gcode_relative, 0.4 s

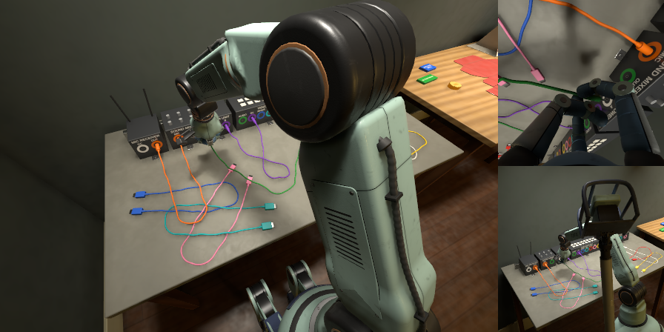R 544 107 94, 24 -3 -97, 97 -9 24, 14, tips 0 29 103, 8 -2 129, -8 -2 129. Base. Camera 48 180 589, 56 -25 -79, -40 -91 0

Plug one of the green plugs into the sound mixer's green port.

G91 G1 X34.8 Y29.5 Z-39.8 A0.2 B0.0 C2.7 S13.2
